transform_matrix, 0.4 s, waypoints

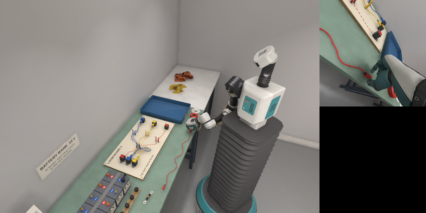R 190 -372 30, -25 -16 -95, 53 -85 0, 10, tips 15 29 124, 15 64 125, 6 44 74, -10 40 66, -22 39 60. Base. Camera 1113 568 1200, -44 -68 -58, -84 55 -1
matrix: 0.807 0.533 -0.254 0.190 0.510 -0.846 -0.156 -0.372 -0.298 -0.004 -0.955 0.030; gripper: 0.010; thumb: 0.015 0.029 0.124; index: 0.015 0.064 0.125; middle: 0.006 0.044 0.074; ring: -0.010 0.040 0.066; little: -0.022 0.039 0.060
base: 0.000 0.000 0.000

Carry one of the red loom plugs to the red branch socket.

matrix: 0.807 0.534 -0.252 0.190 0.511 -0.845 -0.156 -0.371 -0.296 -0.003 -0.955 0.015; gripper: 0.009; little: -0.021 0.039 0.060
